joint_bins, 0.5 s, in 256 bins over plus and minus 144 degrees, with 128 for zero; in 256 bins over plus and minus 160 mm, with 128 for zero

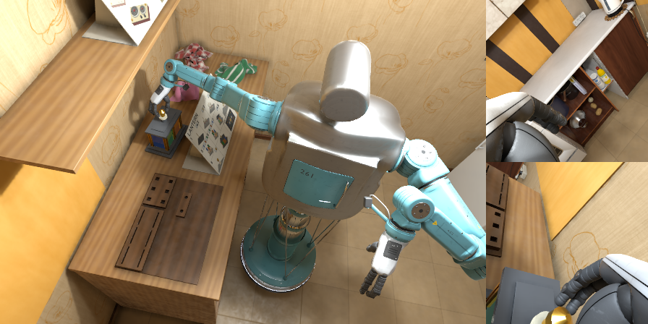R joints -52 37 98 40 85 -77 -78, -142 -748 207, 1 0 -100, 86 -52 1, 33, tips 15 22 125, 24 70 126, 6 71 125. L joints 79 43 -50 137 66 -115 76, 376 171 473, 0 0 -100, -100 0 0, 96, tips 15 12 123, 21 -106 124, 4 -106 125. Torso joints 463. Base. Camera 722 -114 1271, -56 -14 -82, -33 94 7

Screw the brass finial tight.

128 128 128 128 128 128 128 57 128 133 128 128 123 128 128 125 129 128 128 128 128 128 128 128 255 128 128 128 128 128 128 128 128 128 128 128 128 128
